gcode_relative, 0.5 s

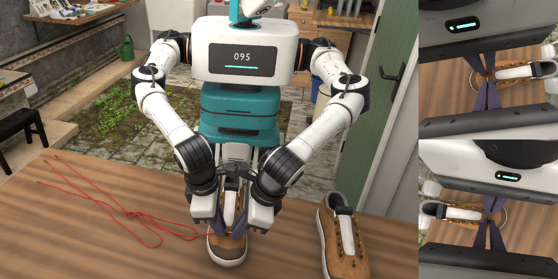R 566 -11 80, -18 21 -96, 98 2 -18, 10. L 565 29 72, -16 -31 -94, -99 -1 17, 4. Base. Camera 1118 31 695, -83 -11 -54, -14 99 1

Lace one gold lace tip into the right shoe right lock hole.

T1 G91 G1 X5.5 Y21.8 Z13.3 A5.1 B-0.2 C-1.3 S9.8
T2 G91 G1 X1.8 Y19.5 Z3.6 A-3.7 B0.1 C0.7 S0.0
